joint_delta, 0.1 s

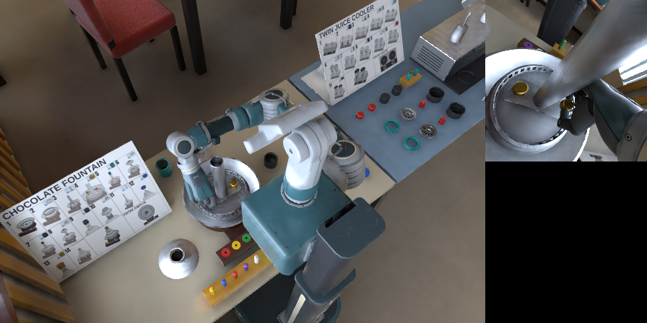R joints 70 10 -83 97 107 -93 -82, 320 108 100, 0 -3 -100, -99 16 0, 11, tips 17 29 107, 18 64 108, 6 45 62, -10 43 56, -22 42 51. Torso joints 607. Base. Camera -191 303 1222, 43 -28 -86, -59 -81 -3

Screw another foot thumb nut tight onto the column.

R491502494496490505491489t500504497i501493497m500500500r500499500l500500500 B500500500
